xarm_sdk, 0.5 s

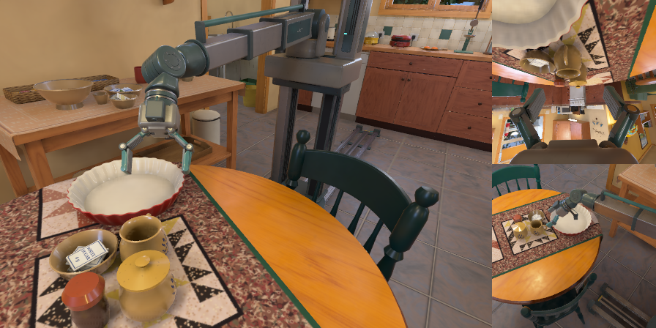R 988 151 890, 55 44 -71, -63 78 0, 96. Camera 1272 537 1155, -74 -49 -47, -57 82 4
arm.set_servo_cartesian([987.9, 151.1, 889.5, -180.0, 44.8, -141.1])
arm.set_gripper_position(848)

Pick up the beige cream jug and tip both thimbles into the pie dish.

arm.set_servo_cartesian([1001.8, 141.1, 839.1, -179.6, 44.4, -140.2])
arm.set_gripper_position(338)
